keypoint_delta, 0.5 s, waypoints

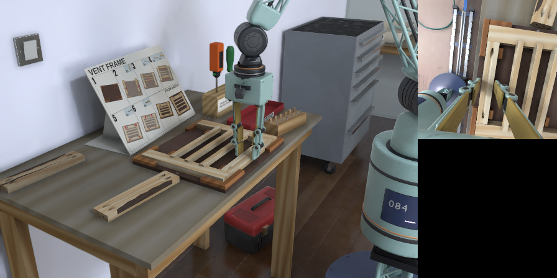R 113 578 1226, 0 100 0, -84 0 54, 43. Camera 627, 0 40 91, 100 1 0

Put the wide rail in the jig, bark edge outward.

R427456458523500482479500519
